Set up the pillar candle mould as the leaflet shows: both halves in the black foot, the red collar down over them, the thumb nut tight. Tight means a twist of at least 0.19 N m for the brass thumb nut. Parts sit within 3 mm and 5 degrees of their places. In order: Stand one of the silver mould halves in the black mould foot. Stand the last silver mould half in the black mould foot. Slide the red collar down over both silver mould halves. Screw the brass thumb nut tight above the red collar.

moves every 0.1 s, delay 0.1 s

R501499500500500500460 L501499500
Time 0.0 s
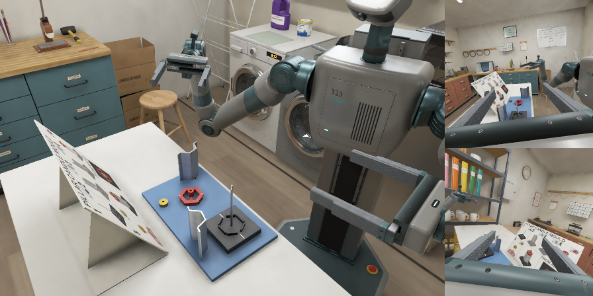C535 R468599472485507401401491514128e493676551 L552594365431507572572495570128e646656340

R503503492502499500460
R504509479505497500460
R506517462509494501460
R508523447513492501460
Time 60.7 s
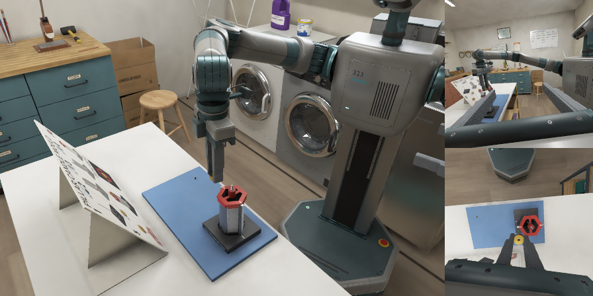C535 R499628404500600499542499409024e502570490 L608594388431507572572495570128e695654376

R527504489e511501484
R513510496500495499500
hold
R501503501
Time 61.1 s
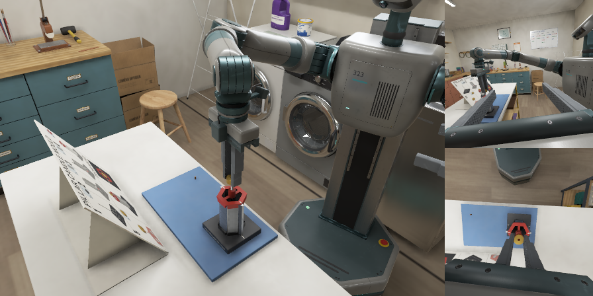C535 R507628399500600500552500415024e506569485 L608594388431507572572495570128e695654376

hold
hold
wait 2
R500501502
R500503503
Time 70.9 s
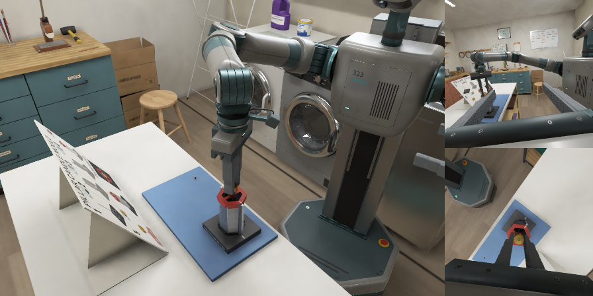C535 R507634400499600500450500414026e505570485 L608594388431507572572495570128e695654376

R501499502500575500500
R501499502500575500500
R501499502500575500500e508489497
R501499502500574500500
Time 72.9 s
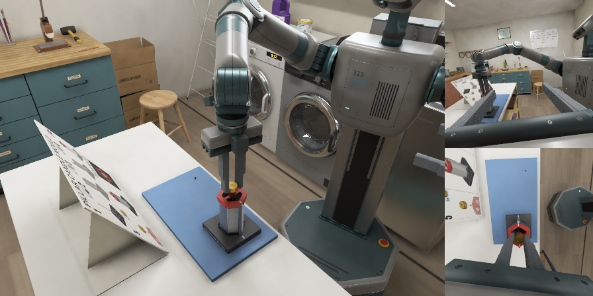C535 R507634400501600500591500541026e516552484 L608594388431507572572495570128e695654376

hold
hold
R501500502500478500510e492514497
R501499502500456500500
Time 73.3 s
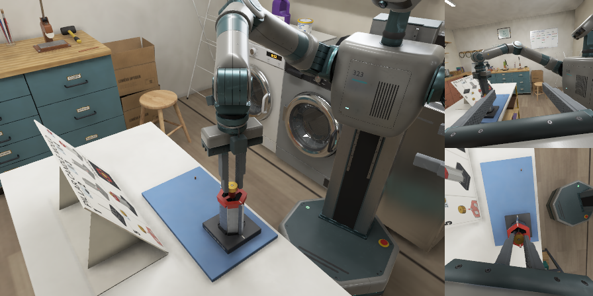C535 R507634400500600500593500536026e517552484 L608594388431507572572495570128e695654376

R500499502500437500500
R499499502500430500500
R499499502500427500500
R500500501500426500500
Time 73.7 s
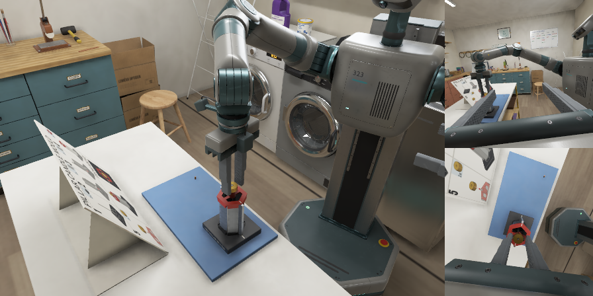C535 R508634400500600500562499578036e513556485 L608594388431507572571495570128e695654376

R500499501500426500500
R499499502500426499500
R499499502500426499500
R499500502500425500500e494515497
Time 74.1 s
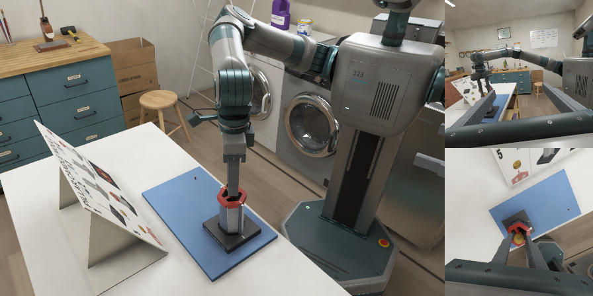C535 R508634400500600501490499599036e510561485 L608594388431507572572495570128e695654376

R500499501499425500500
R500499502500425500500
R500499502500426500500
R500499501500426500500
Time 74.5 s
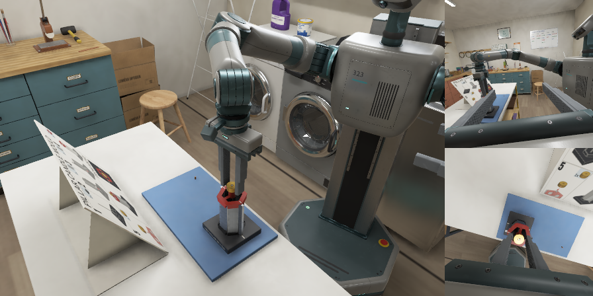C535 R508634400500600501422499563036e508565485 L608594388431507572572495570128e695654376

R500500501500426499500e497512497
R500500501500425499500
R500499502500425499500
R500499502500425500500e499507497
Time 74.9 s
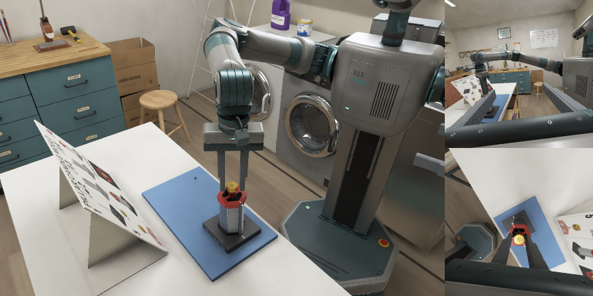C535 R508634400500600501401500490036e506568485 L608594388431507572572495570128e695654376

R500499502499426500500
R500499501499426500500
R500499501500426499500
R500499502500425500500
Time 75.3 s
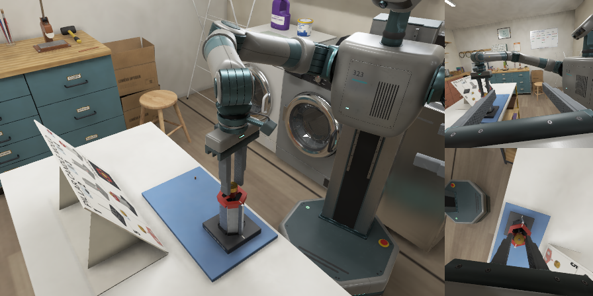C535 R508634400499600500437500422036e505570485 L608594388431507572572495570128e695654376

R500499502500425500500e499509495
R500499502500425500500
R500499502500426500500
R500499501500426500500
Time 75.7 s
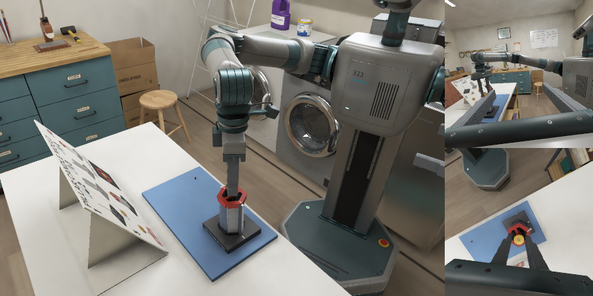C535 R508634400500600500511500401036e504573485 L608594388431507572572495570128e695654376

R500500501500426500500
R500500501500429500500
R500499502500447500500
R500499502500468500500
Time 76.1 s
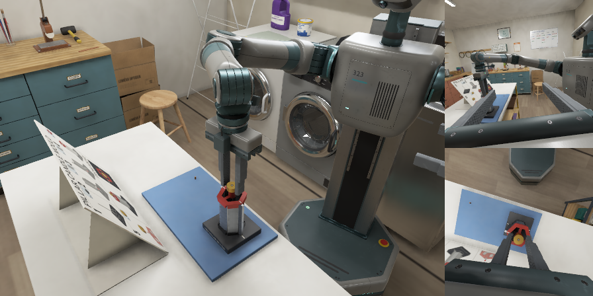C535 R508634400500600500577500437036e503576485 L608594388431507572572495570128e695654376

hold
hold
hold
hold
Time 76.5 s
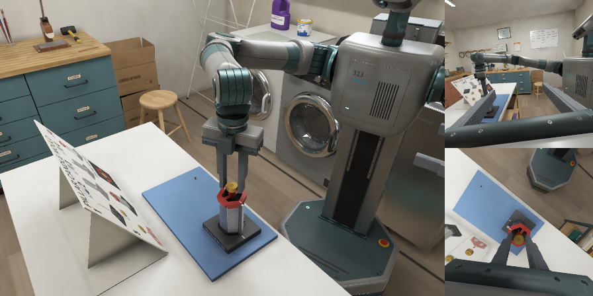C535 R508634400500600500592500460036e503577485 L608594388431507572572495570128e695654376

R500499501500522500464e503496498
R500499501500544500500
R501499501500563500500
R501499501500570500500
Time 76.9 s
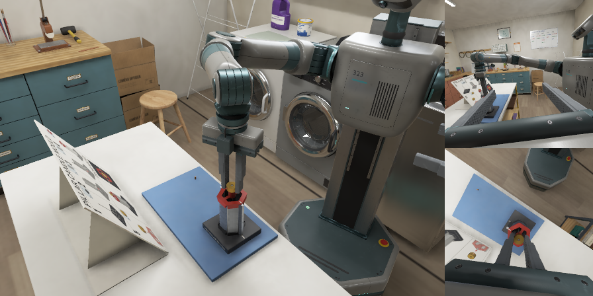C535 R507634400500600500584500446026e503576485 L608594388431507572572495570128e695654376

R500499502500573500500
R500499502500574500500
R500499502500574500500e505491498
R500499502500575500500
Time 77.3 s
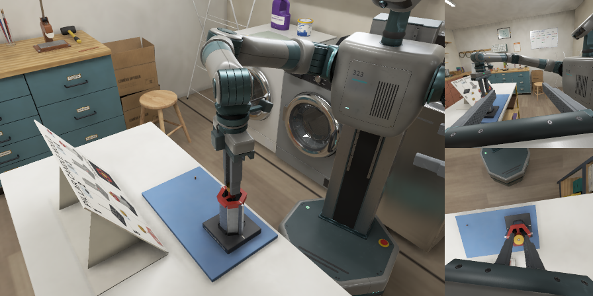C535 R508634400500600500525500403026e504574485 L608594388431507572572495570128e695654376

R500499502500575500500
R500499502500575500500
R500499502500574500500
R500499502500574500500
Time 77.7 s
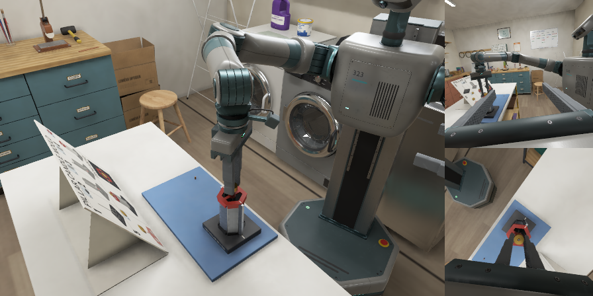C535 R508634400500600500449500414026e505571485 L608594388431507572572495570128e695654376

R500499502500575500500e507490495
R500499502501575500500
R501499502501575500500
R501499502501575500500
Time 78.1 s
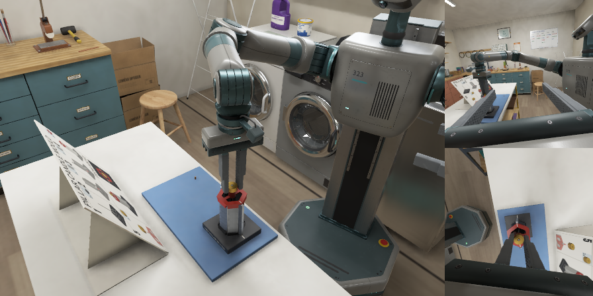C535 R507634400500600500403500475026e506568485 L608594388431507572572495570128e695654376

R501499502500574500500
R501499502500574500500e508489496
R501499502500574500500
R501499502500575500500
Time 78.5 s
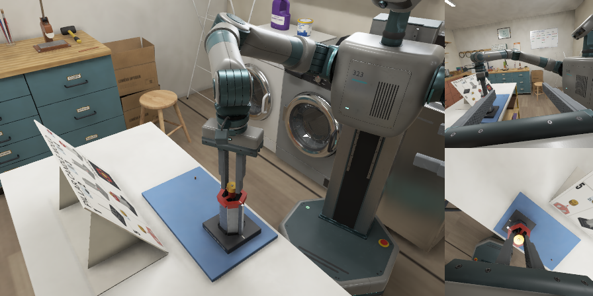C535 R507634400500600501414500550026e508565485 L608594388431507572572495570128e695654376

R501499502500575500500
R501499502501575500500
R501499502501574500500
R501499502501574500500e513488494
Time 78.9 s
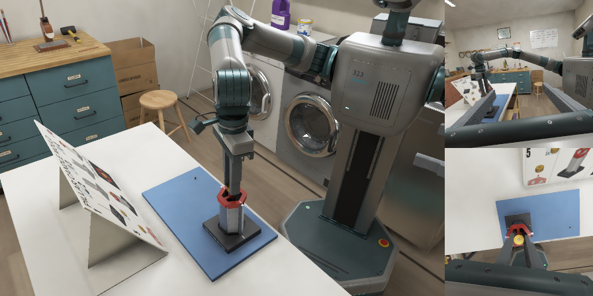C535 R507635400501600500475500597026e510560485 L608594388431507572572495570128e695654376

R501499502501574500500
R501499502501575500500
R501499502501575500500
R501499502501571500500
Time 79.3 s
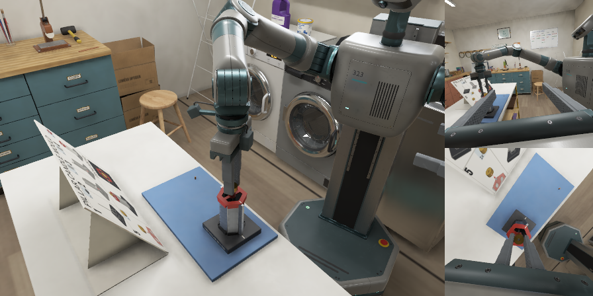C535 R507635400501600500550500586026e513556485 L608594388431507572572495570128e695654376

R501499502501553500500
hold
R501499502500514500500
hold
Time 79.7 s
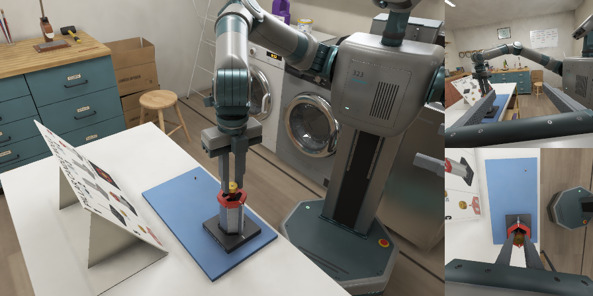C535 R507635400501600500591499541026e516552484 L608594388431507572572495570128e695654376

hold
hold
hold
R501499501500478500510
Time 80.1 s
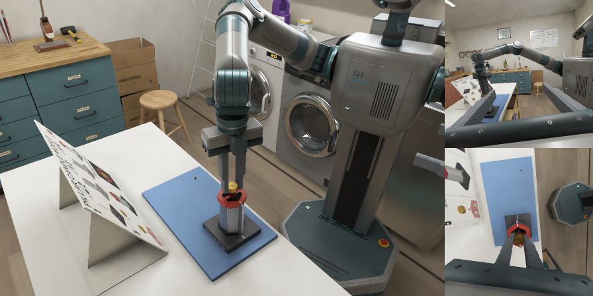C535 R507635400500600500593499536026e516552484 L608594388431507572572495570128e695654376

R501499501500456500500e487520499
R500499501500437500500
R499500502500429500500
R498499502500427500500
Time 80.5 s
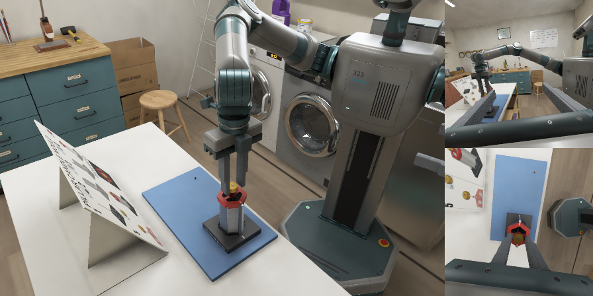C535 R508634400500600501576499565036e514555484 L608594388431507572571495570128e695654376

R499499502500426500500
R500499502500426499500
R500499502500426499500
R500499502499426499500
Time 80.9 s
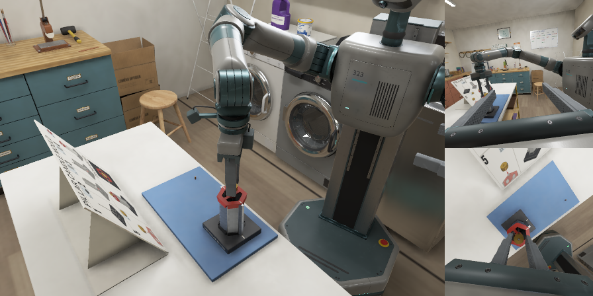C535 R508634400500600501509499600036e510561485 L608594388431507572572495570128e695654376

R500499502499426500500e495512497
R500499502499425500500
R500499502499425500500
R500499501500425500500
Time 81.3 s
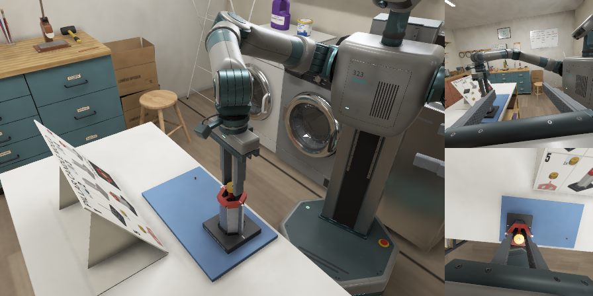C535 R508634400500600501436499577036e508564485 L608594388431507572572495570128e695654376

R499499501500426500500
R500500501500426500500
R500500501500426500500
R500499502500425500500e499507497
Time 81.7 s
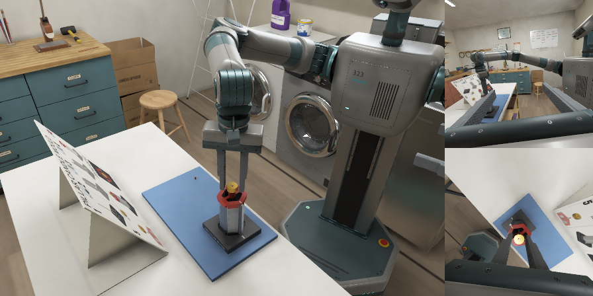C535 R508634400500600501400500509036e506568485 L608594388431507572572495570128e695654376

R500499502500425499500
R500498501500425499500
R500499501500426499500e499509497
R500500501499426500500
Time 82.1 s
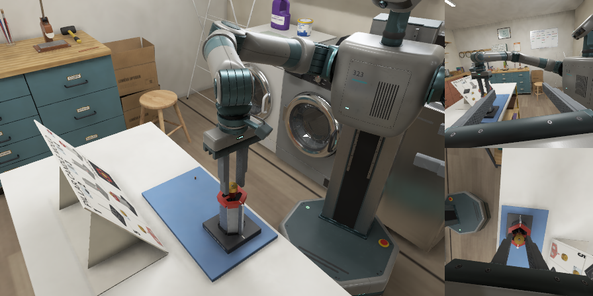C535 R508634400500600500423500436036e505570485 L608594388431507572572495570128e695654376

R500500502499426500500
R500500502500425500500
R500499502500425500500
R500499501500425500500
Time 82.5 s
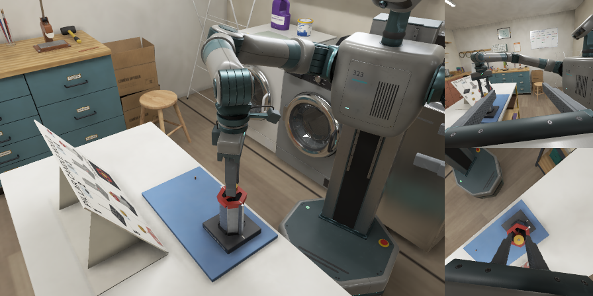C535 R508635400500600500491500400036e504573485 L608594388431507572572495570128e695654376

R500499502500426500500e500508496
R500499502500426500500
R500499502500429500500
R500499502500447500500
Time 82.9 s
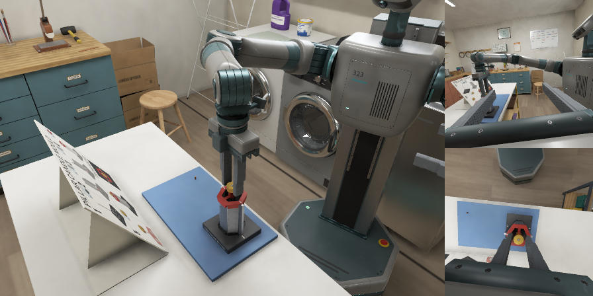C535 R508634400500600500564500423036e503576485 L608594388431507572572495570128e695654376

hold
hold
hold
hold
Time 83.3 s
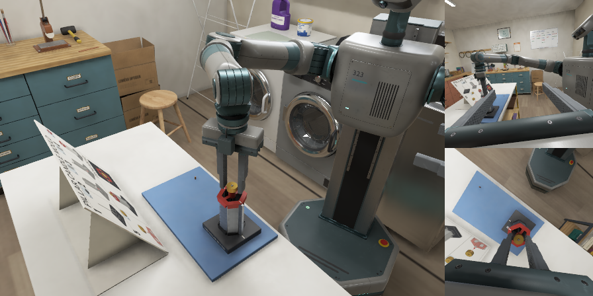C535 R508634400501600500591500459036e503577485 L608594388431507572572495570128e695654376

hold
R500499501500521500464
R500499501500543500500
R501499501500562500500
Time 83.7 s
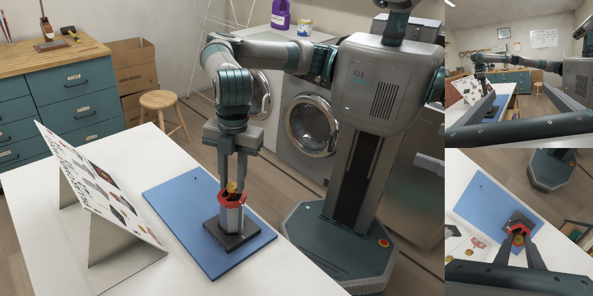C535 R508634400500600500590500457026e503577485 L608594388431507572572495570128e695654376

R500499501500570500500e504492498
R500499501500573500500
R500499501500574500500
R500499501500575501500
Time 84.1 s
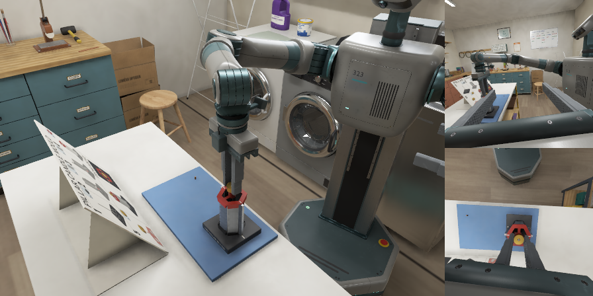C535 R508634400501600500544500410026e504575485 L608594388431507572572495570128e695654376

R500499502500575501500
R500499502500575500500
R500499502500575500500e505492497
R500499502500575500500
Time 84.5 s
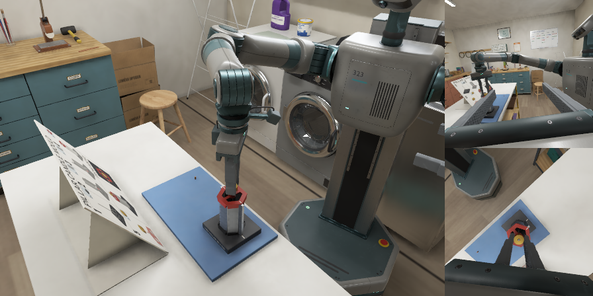C535 R508635400500600500467500406026e504572485 L608594388431507572572495570128e695654376

R500499502500574500500
R500499502501574500500e508490496
R500499502501574500500
R500499502501575500500
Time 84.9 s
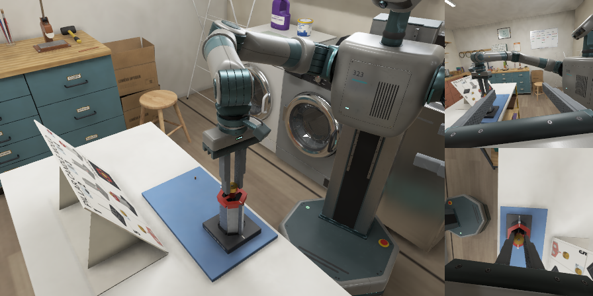C535 R508635399500600500410500456026e506569485 L608594388431507572572495570128e695654376

R500499502500575500500
R501499502500575500500
R501499502500575500500
R501499502500574500500e508489496
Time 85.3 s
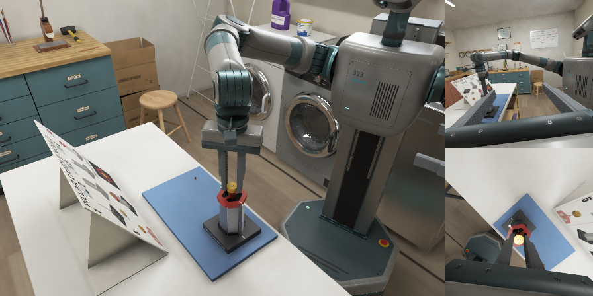C535 R507635399500600501406500533026e507566485 L608594388431507572572495570128e695654376

R501499502500574500500
R501499502501574500500
R501499502501575500500
R501499502501575500500
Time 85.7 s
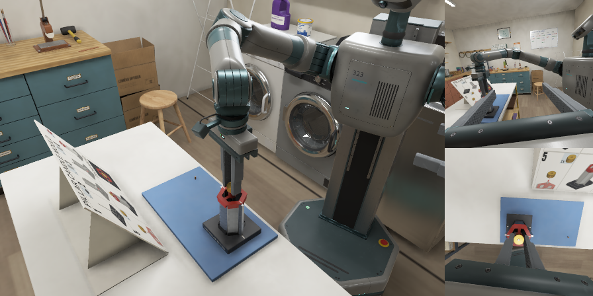C535 R507635400501600500456500590026e509562485 L608594388431507572572495570128e695654376

R501499502501575500500
R501499502501574500500e513487494
R501499502501574500500
R501499502501574500500
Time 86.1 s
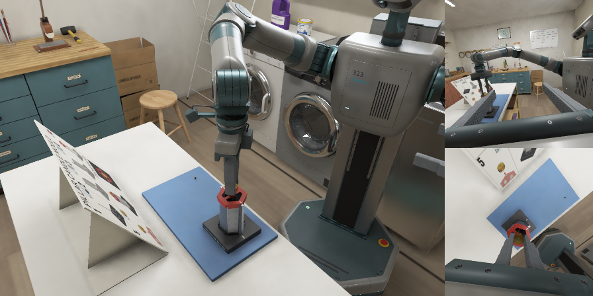C535 R507635400501600500533500594026e512558485 L608594388431507572572495570128e695654376

R501499501501571500500
R501499501501553500500
hold
R501499501500514500500
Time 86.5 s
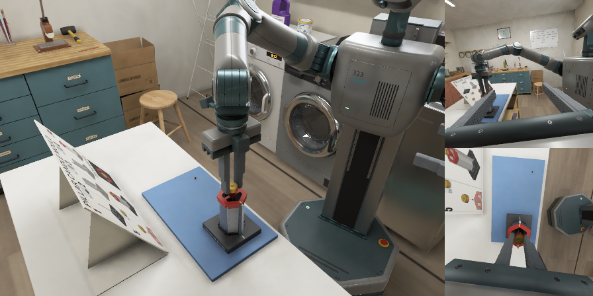C535 R507635400501600500588499548026e515553484 L608594388431507572572495570128e695654376

hold
hold
hold
hold
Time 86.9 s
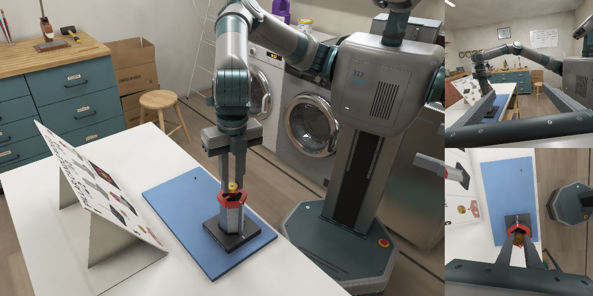C535 R507635400501600500593499537026e516553484 L608594388431507572572495570128e695654376

R501499501500478500510
R501499501500456500500e488519499
R500499501500437500500
R499500502499429500500
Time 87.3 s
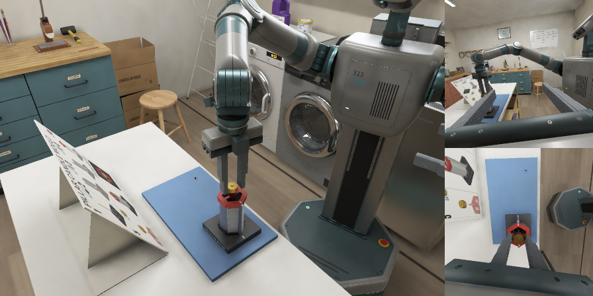C535 R508635400501600501586499551036e515554484 L608594388431507572572495570128e695654376

R498500502499427499500
R500499502499426500500
R500499502500426500500
R500499502500426500500
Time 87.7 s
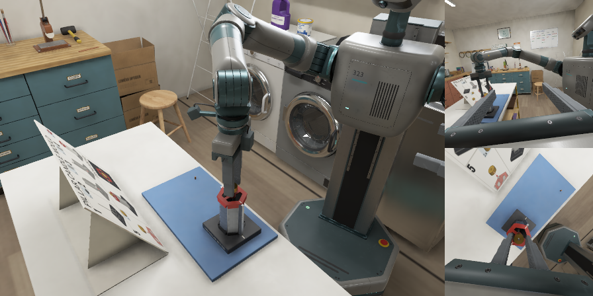C535 R508635400501600500528499596036e511560485 L608594388431507572571495570128e695654376

R500500502500426500500
R500499502499426500500
R500499501499425500500
R499499502499425500500
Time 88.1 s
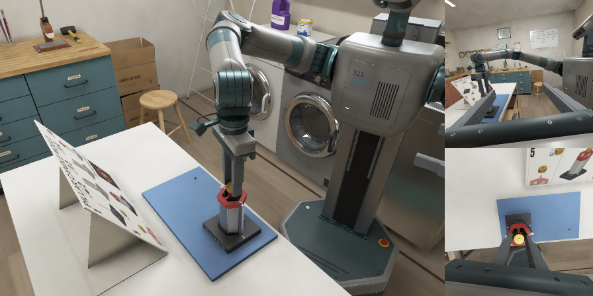C535 R508635400500600501452499588036e508564485 L608594388431507572572495570128e695654376

R499499501500425500500e497513496
R500500502500426500500
R500499501500426500500
R500499501500426499500e499510496
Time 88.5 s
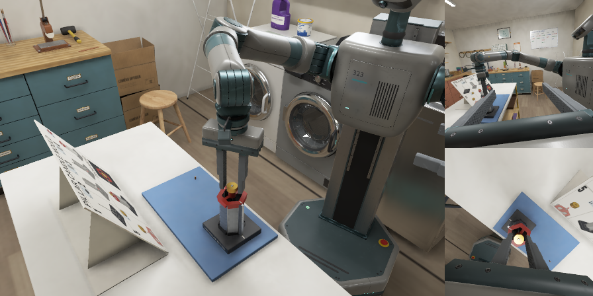C535 R508635400500600501404500528036e506568485 L608594388431507572572495570128e695654376

R500499502500425499500
R500499502500425499500e500507497
R500499501499425500500
R500499501499426500500
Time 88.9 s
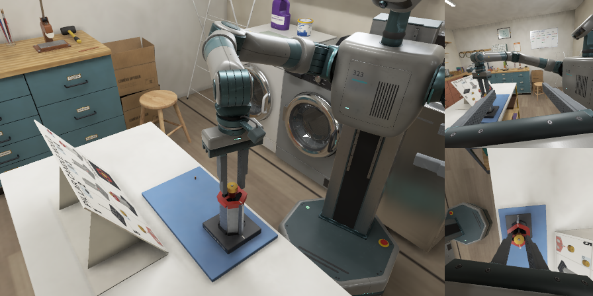C535 R508635400500600501412501452036e505570485 L608594388431507572572495570128e695654376

R500499502499426500500
R500499502500426500500
R500500502500425500500
R500499501500425500500e500509496
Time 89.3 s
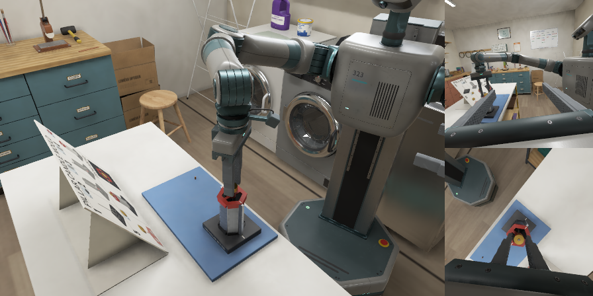C535 R508635400500600500472500404036e504573485 L608594388431507572572495570128e695654376

R500499501500425500500
R500499502500426500500
R500499502500426500500
R500499502500429500500
